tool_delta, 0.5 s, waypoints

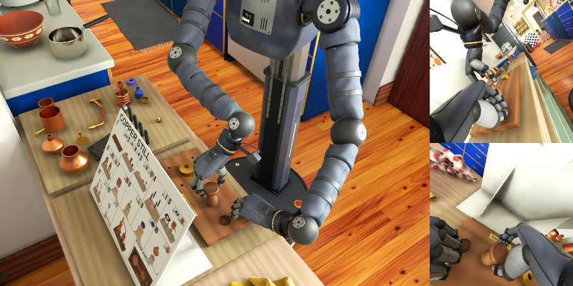R -16 864 697, 1 100 0, -89 1 -46, 39, tips 11 17 124, 24 71 125, 5 70 125, -10 42 57, -22 42 51. L 84 915 649, -38 87 33, 65 50 -58, 2, tips 15 -40 123, 21 -56 125, 4 -56 126, -12 -57 122, -27 -59 109. Base. Camera 1758, 0 70 72, 100 0 0

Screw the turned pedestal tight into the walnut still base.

R502501501500500500485t510525494i499489498m501490497r499501499l501499500 L502505512500501500522t499523504m500500500r500500500l500500500 B500500500
